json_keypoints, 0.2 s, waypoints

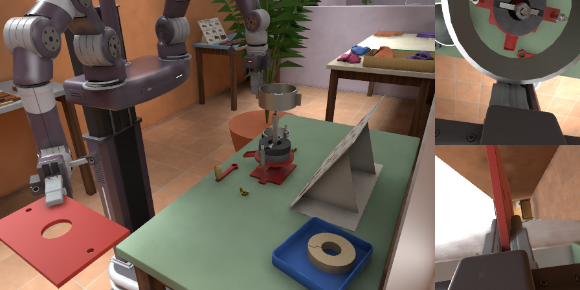R 296 -585 268, 79 -61 1, 0 -1 -100, 12. L 424 128 297, 0 1 -100, -13 -99 -1, 3. Base. Camera 803 -874 622, -43 79 -44, 89 46 -4
{"right": {"points": [201.1, -511.4, 266.8, 295.7, -585.0, 283.9, 295.8, -585.3, 251.6]}, "left": {"points": [423.9, 126.4, 416.9, 422.4, 116.2, 296.8, 425.4, 139.2, 297.1]}, "base": [0.0, 0.0, 0.000]}

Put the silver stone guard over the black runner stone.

{"right": {"points": [201.4, -510.9, 266.2, 296.0, -584.4, 279.5, 296.3, -584.8, 259.1]}, "left": {"points": [422.4, 120.3, 373.3, 421.6, 110.4, 253.3, 424.2, 130.2, 253.3]}, "base": [-0.1, -0.1, 0.000]}
